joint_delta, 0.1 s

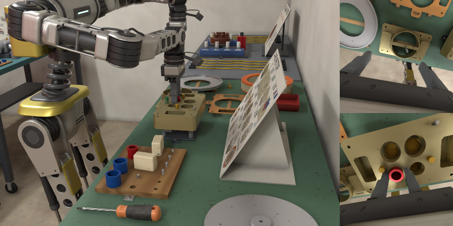R joints 76 8 -89 89 -103 88 -100, 404 36 113, 0 0 -100, 2 -100 0, 37. L joints 109 77 -108 122 -86 88 -135, 355 323 213, 0 0 -100, 2 -100 0, 110. Torso joints 471. Base. Camera 693 -1163 529, -24 90 -36, 97 24 -4

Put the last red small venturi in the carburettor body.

R508501506505507508502509 B500500500
